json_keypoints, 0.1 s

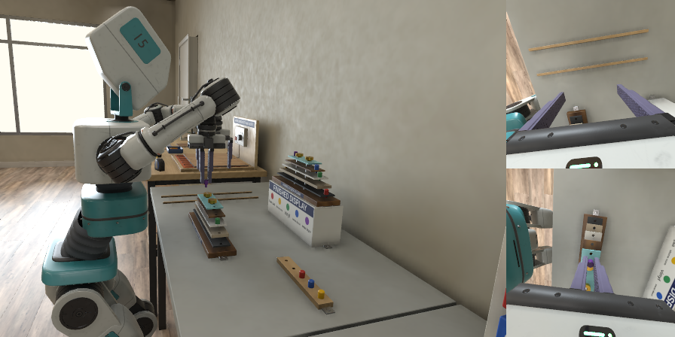R 353 6 183, 0 0 -100, 100 -9 0, 15. L 469 269 179, 0 0 -100, 100 -9 0, 128. Base. Camera -3 -1174 477, 41 89 -20, 91 -41 4
{"right": {"points": [353.7, 6.1, 303.1, 336.2, 7.4, 183.2, 370.6, 4.2, 183.1]}, "left": {"points": [468.8, 268.6, 299.0, 543.0, 261.9, 179.3, 395.6, 275.4, 178.7]}, "base": [0.0, 0.0, 0.000]}

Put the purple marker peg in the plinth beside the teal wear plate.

{"right": {"points": [354.7, 10.2, 294.1, 344.6, 10.7, 174.1, 364.5, 8.8, 174.1]}, "left": {"points": [468.9, 268.7, 298.8, 543.1, 262.0, 179.1, 395.7, 275.4, 178.5]}, "base": [0.0, 0.2, 0.000]}
